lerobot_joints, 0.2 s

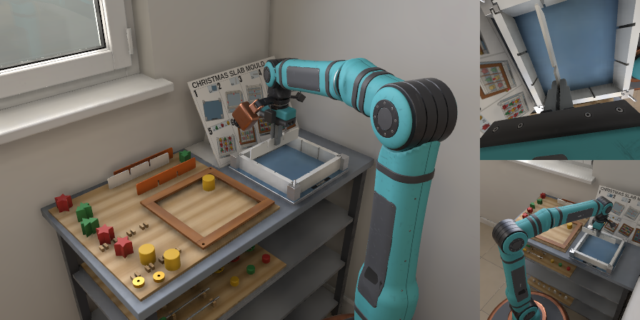R joints 47 -1 106 1 75 -113, 461 -425 110, 1 1 -100, -91 41 -1, 3. Camera 114 743 753, 32 -80 -51, -93 -38 1
{"j1.pos": 47.1, "j2.pos": -0.6, "j3.pos": 105.6, "j4.pos": 1.0, "j5.pos": 74.8, "j6.pos": -112.9, "grip.pos": 3}

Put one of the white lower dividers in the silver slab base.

{"j1.pos": 49.4, "j2.pos": 0.6, "j3.pos": 105.5, "j4.pos": 0.4, "j5.pos": 73.7, "j6.pos": -115.3, "grip.pos": 0}
